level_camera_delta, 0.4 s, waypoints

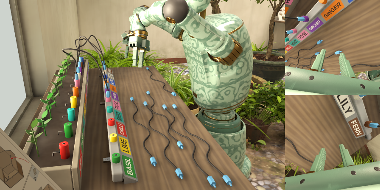R -67 330 1402, -20 96 17, -95 -24 21, 36. L -20 304 1142, -8 92 -37, 55 35 75, 36. Base. Camera 437, 0 37 93, 100 -1 0

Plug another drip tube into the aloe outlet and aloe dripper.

R559513554537478484500 L591529478484533462500 B500500500
